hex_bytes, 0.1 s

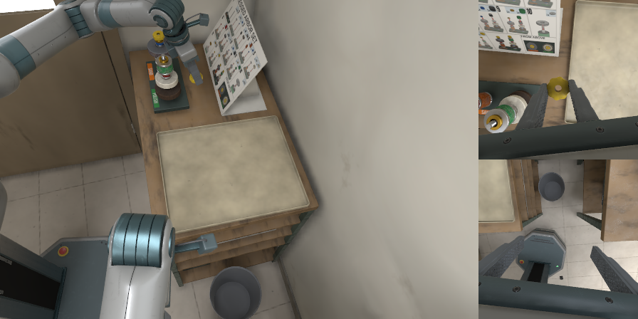R -92 678 122, 0 100 0, 7 0 -100, 128. L -81 768 776, 24 96 11, 45 -1 -89, 40. Base. Camera 1020, 7 85 51, 100 -8 0

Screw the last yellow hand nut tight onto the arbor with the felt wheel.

8008008008008008000007ED6BB7BA844803704C26800800800
